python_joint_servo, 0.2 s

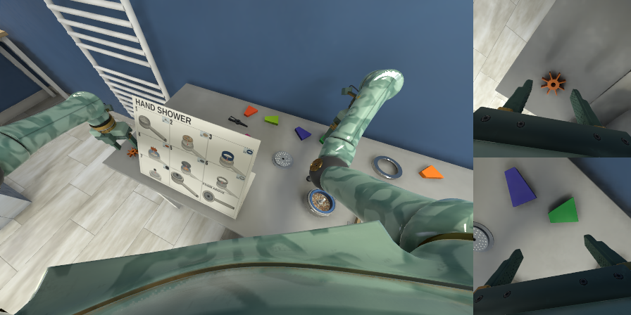R joints 45 1 40 85 88 155 52, 472 -451 921, 1 0 -100, 29 -96 1, 110. L joints 73 43 -84 57 106 -87 35, 559 391 864, 0 -1 -100, -9 -100 0, 68. Torso joints 372. Base. Camera 123 -8 1394, 52 -7 -85, -12 -99 0
right.servo_j([0.786, 0.022, 0.693, 1.490, 1.535, 2.708, 0.906])
right.gripper.move(0.110)
left.servo_j([1.269, 0.749, -1.458, 0.995, 1.858, -1.515, 0.603])
left.gripper.move(0.068)
torso.move(0.372)
base.move(0.000, 0.000, 0.000)

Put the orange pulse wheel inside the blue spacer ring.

left.servo_j([1.262, 0.746, -1.458, 0.995, 1.850, -1.504, 0.601])
